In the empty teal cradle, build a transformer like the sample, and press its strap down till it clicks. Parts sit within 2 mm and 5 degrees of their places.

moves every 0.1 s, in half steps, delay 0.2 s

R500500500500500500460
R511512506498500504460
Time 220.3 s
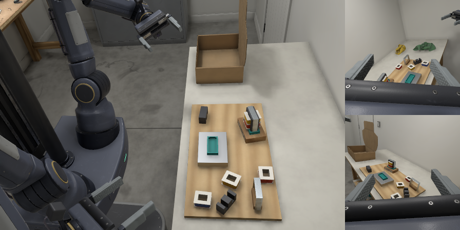C543 R468640342572507569568478430110e391578341 L483628480546507412415531458110e403581493

R527528517494502511460
R546550528490502518460 L498498499
R561566535487504525464
R570576538485504528500
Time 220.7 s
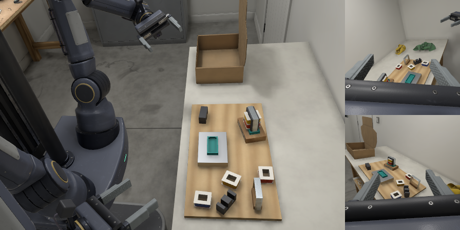C543 R472644344572512568569479430082e392578340 L483628480546507412415531458110e403581493

R572576539485504528500
R573578542484504530500
R571578541482504529500
R573578542482502529500
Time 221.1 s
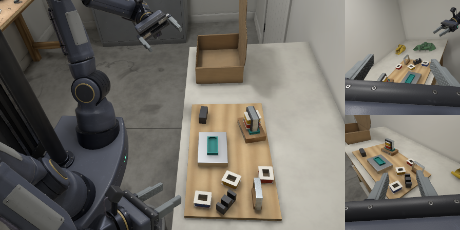C543 R486659352569532564571486431053e397581333 L483628480546507412415531458110e403581493

R572576539482502529500
R572576539482502529500
R571576541483502527500
R569576540483500527500
